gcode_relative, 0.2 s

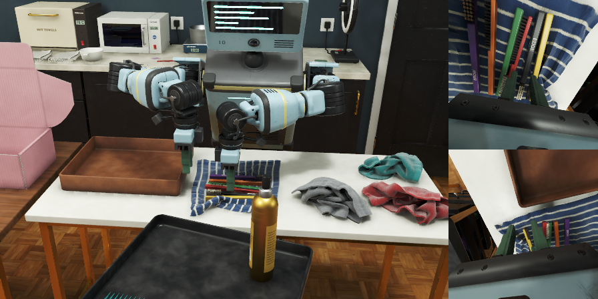R 584 -165 904, 1 1 -100, -100 0 -1, 31. L 562 -44 840, 1 1 -100, 100 -1 1, 25. Base. Camera 1674 38 1477, -90 -8 -43, -9 100 1

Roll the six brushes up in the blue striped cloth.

T2 G91 G1 X4.5 Y-2.5 Z-11.2 A0.0 B0.3 C0.8 S23.3
